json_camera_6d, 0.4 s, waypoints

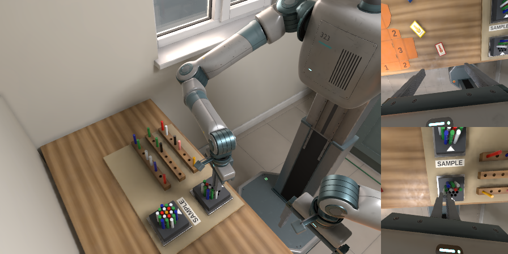R 100 220 1040, 1 68 74, -40 -67 62, 11. L 308 319 763, 1 68 73, -58 -59 56, 128. Base. Camera 1049, -1 -68 -73
{"right": {"position": [0.100, 0.220, 1.040], "rotation": [-0.916, 0.300, -0.265, -0.400, -0.672, 0.623], "gripper": 0.011}, "left": {"position": [0.308, 0.319, 0.763], "rotation": [-0.815, 0.427, -0.392, -0.580, -0.594, 0.558], "gripper": 0.128}, "base": [0.000, 0.000, 0.000]}

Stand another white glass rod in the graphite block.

{"right": {"position": [0.100, 0.230, 1.051], "rotation": [-0.916, 0.298, -0.267, -0.400, -0.672, 0.624], "gripper": 0.000}, "left": {"position": [0.308, 0.319, 0.764], "rotation": [-0.815, 0.427, -0.392, -0.580, -0.593, 0.559], "gripper": 0.128}, "base": [0.000, 0.000, 0.000]}
